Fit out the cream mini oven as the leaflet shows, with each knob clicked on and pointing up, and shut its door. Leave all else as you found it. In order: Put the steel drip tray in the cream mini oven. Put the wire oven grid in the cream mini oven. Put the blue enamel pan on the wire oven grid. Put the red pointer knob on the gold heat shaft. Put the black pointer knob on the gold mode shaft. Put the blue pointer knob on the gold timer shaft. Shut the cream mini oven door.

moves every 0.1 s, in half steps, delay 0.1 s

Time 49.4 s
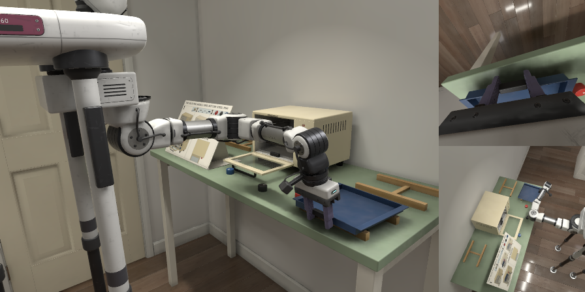C515 R565604436518598511448500586050e513550510

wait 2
R500474500502500497500
R499448504504500493500
R488434521504502493500
R474436543504502493500
R458450568
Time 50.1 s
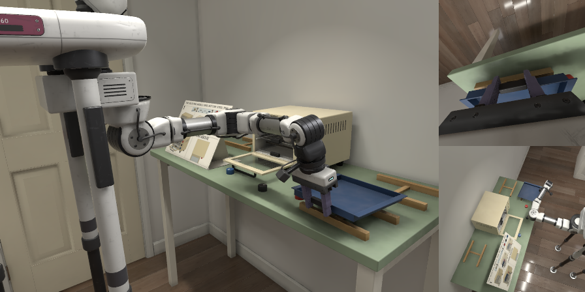C515 R563593440521597513449500586050e510545514

R447464585
R441474593501502498500
R439476592e413482577
R438476593e405472574
R438474593e394452569
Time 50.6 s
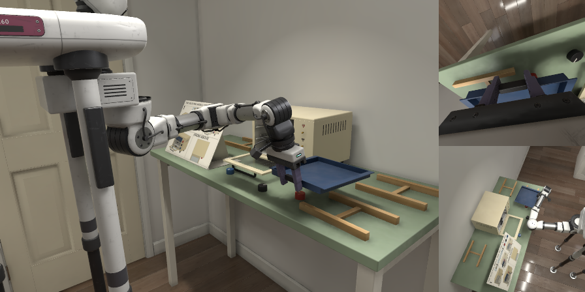C515 R548586463522597513450500587050e490542534

R438476593e386458564
R438480593e384482555
R438478593e383500547
R437480592e378506539
R437480592e378512529
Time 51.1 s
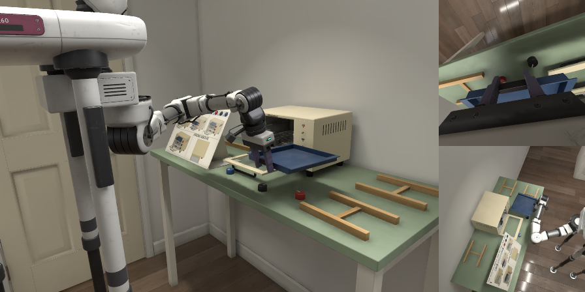C515 R532580488522597513450500587050e460538548

R437480592e377512519
R438480593e378514511
R437480592e379514502
R437482592e382518494
R437482592501500498500e387522486
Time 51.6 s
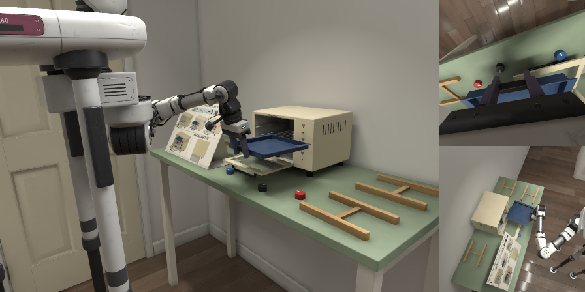C515 R516575512522597513450500587050e428542550

R438482591e396518479
R441482586e410514477
R452486569e426494478
R467490550e439476479
R483494525e466474487
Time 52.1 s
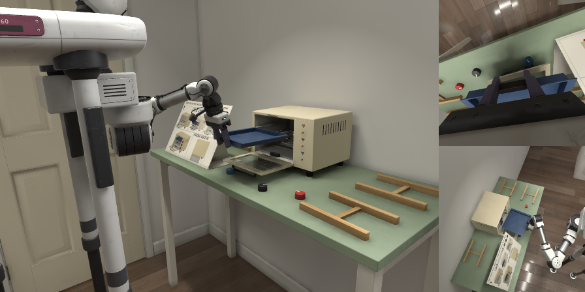C515 R502572532522597512451500587050e406543545

R494498508
hold
R500498500502500497500
hold
hold
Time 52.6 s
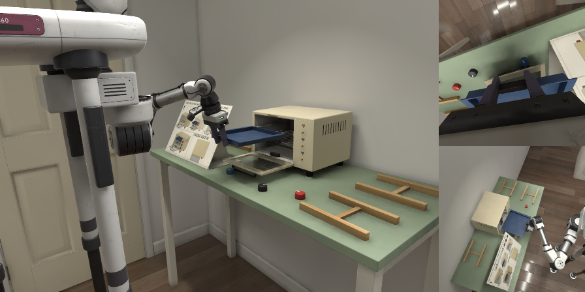C515 R502572533522597513450500587050e404542544

R516500508501498498500
R531502518503498499500
R533502522
R527500520
R519496522
